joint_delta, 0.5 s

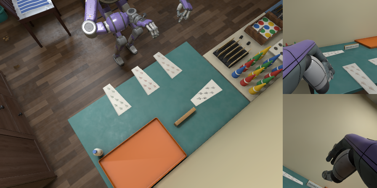R joints 92 46 -77 128 -32 -78 87, 593 -102 185, 88 0 -47, 47 0 88, 25, tips 15 27 124, 21 67 125, 4 67 125, -12 67 122. L joints 90 47 -42 116 49 -61 62, 600 96 190, 26 -53 -80, -95 0 -31, 0, tips 21 -44 80, 18 -48 124, 7 -44 74, -10 -40 66. Torso joints 304. Base. Camera 1099 -613 1021, -28 22 -93, 61 79 1

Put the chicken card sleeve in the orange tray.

R500499500501500499499499t500500500i500500500m500499500r500500500 L500501501501501500500500t500499500i500501500m500500500r500500500 B487511496
